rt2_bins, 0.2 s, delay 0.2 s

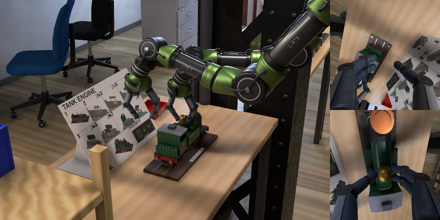R 610 41 1004, -14 -1 -99, -99 -4 14, 29, tips 0 -25 144, 12 21 146, -12 21 145. L 669 221 1083, -13 -6 -99, 92 37 -14, 38, tips 0 29 146, 12 -27 146, -12 -27 146. Base. Camera -81 1423 1756, 44 -79 -42, -88 -48 -2

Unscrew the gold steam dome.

0 128 128 128 128 129 43 185 128 128 128 128 130 128 128 130 128 128 128 128 128 128 128 178 128 128 128 128 128 128 128 128 128 128 128 128
